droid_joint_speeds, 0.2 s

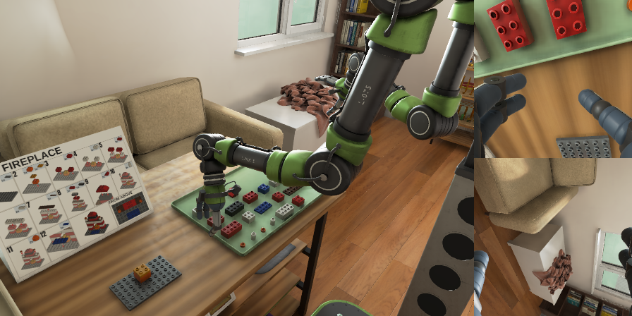R joints 25 -6 115 0 -89 -13, 538 -410 269, 83 -23 -50, 51 -4 86, 126, tips 0 -75 146, 12 74 147, -12 74 147. L joints 9 4 82 -20 -109 -31, 450 316 69, 18 3 -98, -92 36 -16, 51, tips 0 34 146, 12 -34 147, -12 -34 147. Torso joints 747. Base. Camera -146 858 751, 58 -64 -50, -72 -69 4

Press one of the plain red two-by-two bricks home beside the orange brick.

[0.00, 0.00, 0.00, 0.00, 0.00, 0.00, 0.00, 0.000, 0.000, 0.000, 0.000, 0.000, 0.000, 0.000, 0.000, 0.000, -0.27, -0.16, 0.21, 0.96, -0.07, 1.56, 0.62, 0.000, 0.004, 0.000, 0.000, -0.008, 0.000, 0.000, -0.007, 0.000, 0.000, 0.000, 0.000, 0.00]
